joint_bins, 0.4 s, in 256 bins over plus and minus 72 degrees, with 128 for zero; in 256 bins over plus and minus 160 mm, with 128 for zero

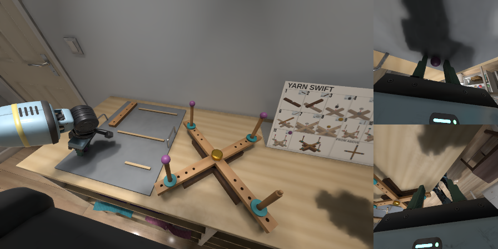R joints 122 76 -73 109 113 -111 -93, 392 -393 231, -16 18 -97, -73 -68 0, 56. L joints 130 75 -123 105 66 -90 -42, 414 550 25, -12 49 -87, -97 -24 0, 40. Torso joints 399. Base. Head 14 43. Camera 197 20 489, 71 17 -68, 24 -97 0

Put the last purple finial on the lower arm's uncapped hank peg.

128 128 128 128 128 128 128 130 128 128 128 128 128 128 128 0 128 128 128 128 128 128
